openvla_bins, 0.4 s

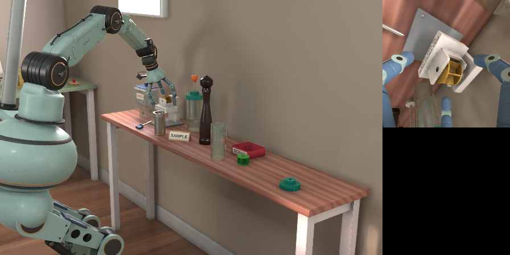R -132 -149 2407, 31 84 45, 76 -50 42, 99, tips 0 -61 147, 47 27 147, -49 29 147. Base. Camera 649, 0 -96 -27

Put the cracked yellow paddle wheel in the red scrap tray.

129 133 130 128 128 130 136 128 136 128 123 126 128 132 125 128 128 128 128
